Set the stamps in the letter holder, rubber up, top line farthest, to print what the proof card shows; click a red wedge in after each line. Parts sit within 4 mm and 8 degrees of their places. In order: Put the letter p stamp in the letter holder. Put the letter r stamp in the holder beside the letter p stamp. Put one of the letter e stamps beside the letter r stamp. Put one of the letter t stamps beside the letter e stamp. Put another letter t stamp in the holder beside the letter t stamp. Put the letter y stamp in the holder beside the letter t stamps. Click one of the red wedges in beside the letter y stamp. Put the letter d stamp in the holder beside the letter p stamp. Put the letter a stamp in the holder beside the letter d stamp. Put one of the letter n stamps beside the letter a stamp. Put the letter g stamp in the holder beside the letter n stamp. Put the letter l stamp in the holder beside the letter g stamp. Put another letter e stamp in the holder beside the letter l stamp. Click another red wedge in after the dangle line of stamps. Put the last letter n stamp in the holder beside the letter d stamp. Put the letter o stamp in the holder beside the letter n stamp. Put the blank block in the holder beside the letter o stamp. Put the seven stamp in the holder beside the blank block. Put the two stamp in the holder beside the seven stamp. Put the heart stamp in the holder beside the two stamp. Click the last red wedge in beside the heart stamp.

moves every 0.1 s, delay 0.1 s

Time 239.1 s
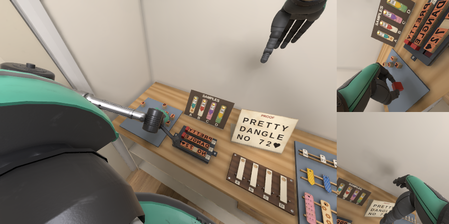C548 R572539345500600499561500580096t515488623i521606624m504606625r487607622l472604602e594508249 L487623340456588517445488418010t515472624i515439625m507455562r490457556l478459551e412545319 E537546

L556503477497497502500
L547507480497497502500
L532509486
L518509492
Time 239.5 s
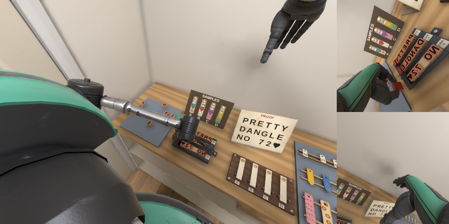C548 R572539345500600499561500580096t515488623i521606624m504606625r487607622l472604602e594508249 L509626331452587512449483416010t515472624i515439625m507455562r490457556l478459551e436562327 E537546

L507508497500500500500
L502506499
L500504500
hold
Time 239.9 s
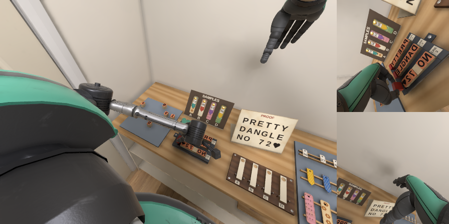C548 R572539345500600499561500580096t515488623i521606624m504606625r487607622l472604602e594508249 L513629329452587511449483416010t515472624i515439625m507455562r490457556l478459551e442566327 E537546

hold
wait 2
L500501499499500500500
L501503498498500500500
L502504498498500500500
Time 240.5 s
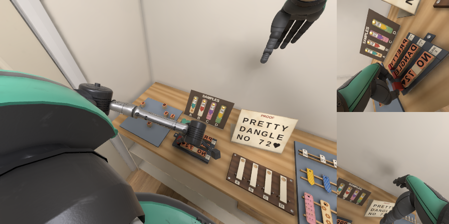C548 R572539345500600499561500580096t515488623i521606624m504606625r487607622l472604602e594508249 L513629329452587511449482416010t515472624i515439625m507455562r490457556l478459551e442566327 E537546

L501504498
L501505499
L501504500
L502503502
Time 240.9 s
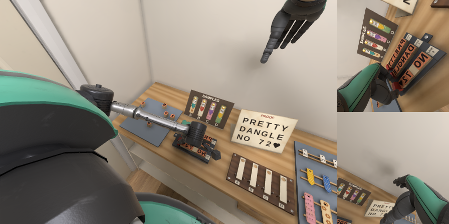C548 R572539345500600499561500580096t515488623i521606624m504606625r487607622l472604602e594508249 L513632329452587510449481416010t515472624i515439625m507455562r490457556l478459551e443567326 E537546

L501502501501500498500
L499502499504500497500
L498503497507500496500
L498504496508500495500e498501499
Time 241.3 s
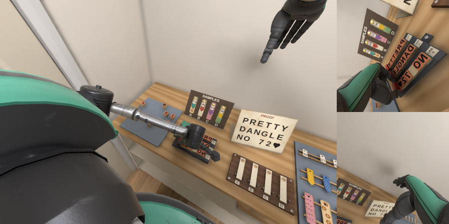C548 R572539345500600499561500580096t515488623i521606624m504606625r487607622l472604602e594508249 L513633329454588513449486415010t515472624i515439625m507455562r490457556l478459551e442568326 E537546

L498504497507500495500
L498504497506500496500
L499503498504500498500
hold
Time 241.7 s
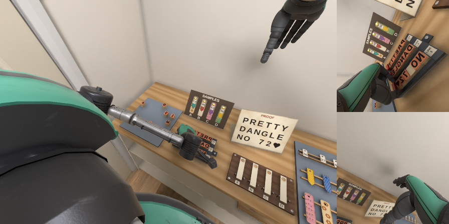C548 R572539345500600499561500580096t515488623i521606624m504606625r487607622l472604602e594508249 L513634328460589522448498415010t515472624i515439625m507455562r490457556l478459551e441569325 E537546

hold
hold
Lt504474491i504523491
Lt506462482i507534482m500500501
L499503499t506460481i507536481
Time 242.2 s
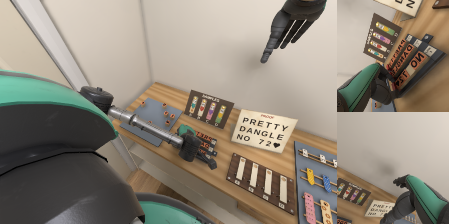C548 R572539345500600499561500580096t515488623i521606624m504606625r487607622l472604602e594508249 L513634328460589522448498415010t515472624i515439625m507455562r490457556l478459551e441569325 E537546

Lt506460481i508537480
Li508538479m499500500
L499503500
L499505500
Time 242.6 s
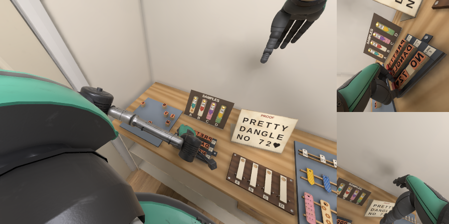C548 R572539345500600499561500580096t515488623i521606624m504606625r487607622l472604602e594508249 L513634328460589523448498415009t514470624i515438625m506455563r490457556l478459551e441569325 E537546

L499508500
L499510500
L499512501
L499514501
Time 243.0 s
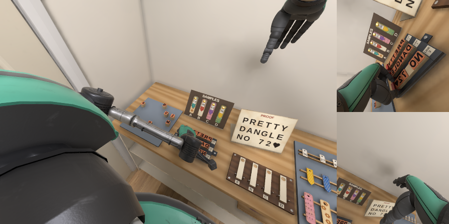C548 R572539345500600500561500580096t515488623i521606624m504606625r487607622l472604602e594508250 L513635328460589523448499414009t513471624i515439625m506455563r490457556l478459551e442569326 E537546

L499514501
L499512501
L498509502
L498504502
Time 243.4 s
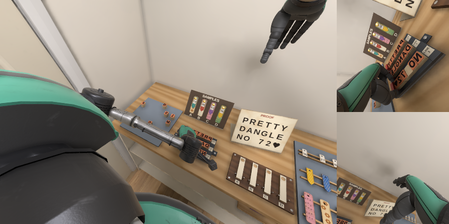C548 R572539345500600500561500580096t515488623i521606624m504606625r487607622l472604602e594508250 L514635328460589523448499414008t512470623i515439625m506455563r490457556l478459551e442570325 E537546

L498500501
L499499501
L499498501
hold
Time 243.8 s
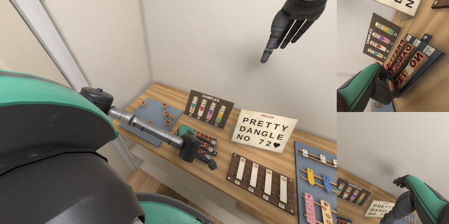C548 R572539345500600499561500580096t515488623i521606624m504606625r487607622l472604602e594508249 L513634327460589522448498415009t514471624i516439625m506455563r490457556l478459551e441569325 E537546

Lt505461481i508539478
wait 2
L500500501t502479493i503521492
Lt501500500i499500500
L499500500t500501500i500499500
Lt500501500i500498500
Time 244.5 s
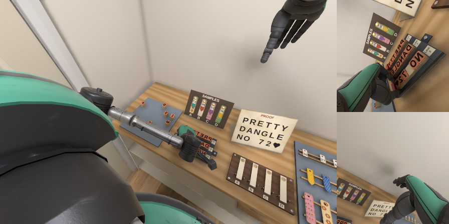C548 R572539345500600499561500580096t515488623i521606624m504606625r487607622l472604602e594508249 L513635328460589522448498415011t514473624i515437625m506455563r490457556l478459551e441569325 E537546

Lt500501500i500498500
L499499500t500502500i500498500
L499497500t500503500i500496500
L500495500i500495500
L500493500
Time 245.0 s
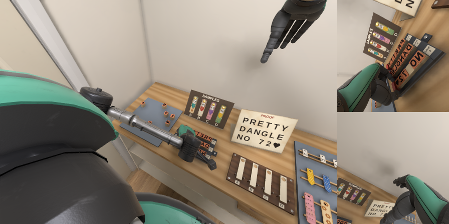C548 R572539345500600499561500580096t515488623i521606624m504606625r487607622l472604602e594508249 L512634327460589522448498415015t514475624i516435625m506455563r490457556l478459551e441569325 E537546

L500493500i500497500
L500495500i500500499m500501502r500501502l500501501
Lt501499500i500501500m500501505r500502504l500500503
Lm500500506r500501503l500501503
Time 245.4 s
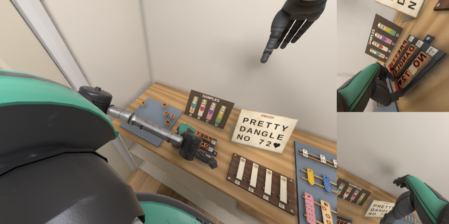C548 R572539345500600499561500580096t515488623i521606624m504606625r487607622l472604602e594508249 L513632327460589522448498415018t514476624i516431625m506456564r490457556l478459551e440568325 E537546

Lm500500506r500501506l501502506
L500501500m500500502r500501505
L500503500m500500502r500501505l501501504
L500505500i499500500m500500502r500500502
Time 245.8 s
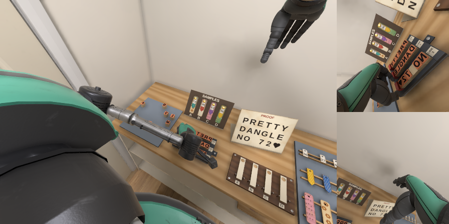C548 R572539345500600499561500580096t515488623i521606624m504606625r487607622l472604602e594508249 L513632327460589522448498415016t515475624i516432625m506456570r490459563l479461557e440568325 E537546

L500505500r500500502
L500504500m500500502
L500503500m500500502
Lm500500502
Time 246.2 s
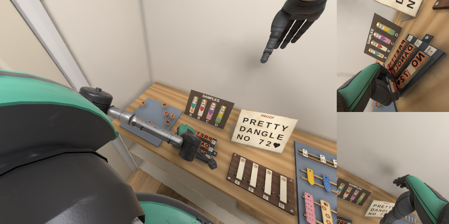C548 R572539345500600499561500580096t515488623i521606624m504606625r487607622l472604602e594508249 L513633327460589522448498415016t515475624i515433625m506457572r490459566l479461559e441569325 E537546

hold
Li500498500
hold
Li500497501
Lt500498500i500500501
Lt500496500i500503500
Lt500496500i500505500
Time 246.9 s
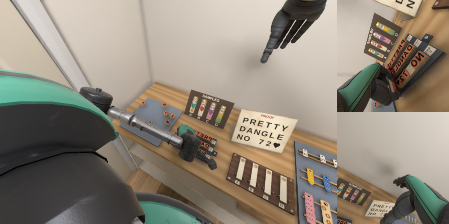C548 R572539345500600499561500580096t515488623i521606624m504606625r487607622l472604602e594508249 L513634327460589522448498415014t515474624i515434625m506457574r490459566l479461559e441569325 E537546

Lt500496500i500505500
Lt500501500i500502500
Lt501493499i501507498m500500499r500500499
Lt502484496i503514495m500500497r500500497l500499498
L500500500t502478493i503520492l501500497
Lm500500497r500500497l501500497
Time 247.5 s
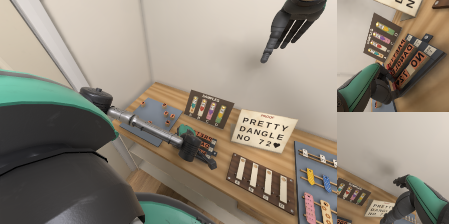C548 R572539345500600499561500580096t515488623i521606624m504606625r487607622l472604602e594508249 L513634327460589522448498415010t515472624i516438625m506457573r490459565l479461559e441569325 E537546

Lt502478493i503520493m500500497r500500497l501499497
Lm500500497r500500497l501500498
L500501500m500500497r500500497l500500498
hold
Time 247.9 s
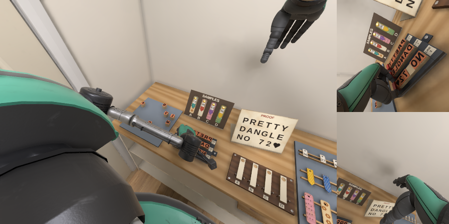C548 R572539345500600499561500580096t515488623i521606624m504606625r487607622l472604602e594508249 L513634327460589522448498415009t515471624i515438625m506456568r490460560l479461554e441569325 E537546

L500502500m500500497r500499497l500499498
hold
L500502500m500500497
Lm500499498r499499498l500499499
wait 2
L500503500t505468487i506529486r500499500l500499500
L500504500t506461481i508536480
L500504500t506460481i508537480m500500499
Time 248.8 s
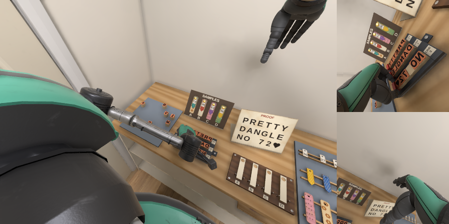C548 R572539345500600499561500580096t515488623i521606624m504606625r487607622l472604602e594508249 L513634328460589522448498415009t514471624i515439625m507455563r490458556l478458551e441569325 E537546

Lt507459480r500499499
L500502500i508537479
L500501500
L500501501
hold
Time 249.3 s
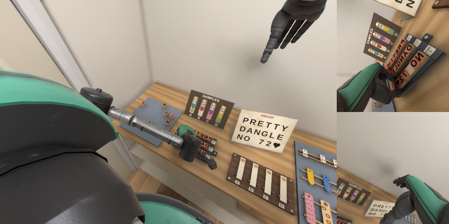C548 R572539345500600499561500580096t515488623i521606624m504606625r487607622l472604602e594508249 L513634327460589522448498415009t515470624i515439625m507455563r490457556l478458551e441569325 E537546

hold
L500499500
L500497500
L500497500
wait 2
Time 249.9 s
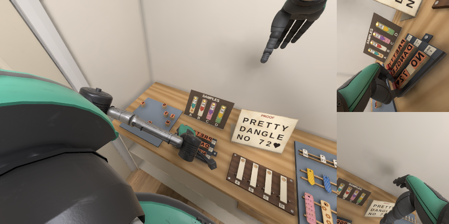C548 R572539345500600499561500580096t515488623i521606624m504606625r487607622l472604602e594508249 L512634327460589522448498415009t515470624i516439625m507455563r490457556l478458551e440569324 E537546

L500499499t504468487i506529487
L500500499t501489497i502511497
Lt500501500i500499500
Lt500501500
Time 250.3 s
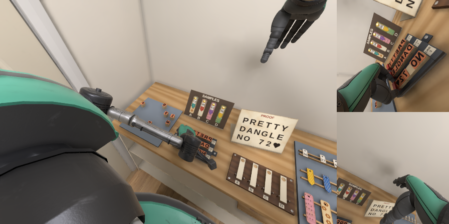C548 R572539345500600499561500580096t515488623i521606624m504606625r487607622l472604602e594508249 L513634327460589522448498415011t515472624i516437626m507455563r490457556l478458551e441569325 E537546

Lt500502500i500499500
Lt500502500i500499500
L500497499t500504500i500496500m500500502r500501501l500501501
L500495499t500503500i500495500m500501506r500500503l500500503e500496503
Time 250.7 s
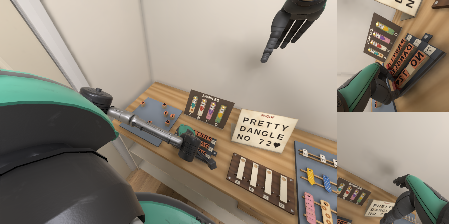C548 R572539345500600499561500580096t515488623i521606624m504606625r487607622l472604602e594508249 L513634327460589522448498415014t515474624i515435626m507455563r490457556l478458551e441569325 E537546

L499493500t500501500i500497500r500501504l500501504
L499492500t500499500i499500500m500500506r500503505
Li500501500m500500506r500502505l501503504
Lr500501505l501502503
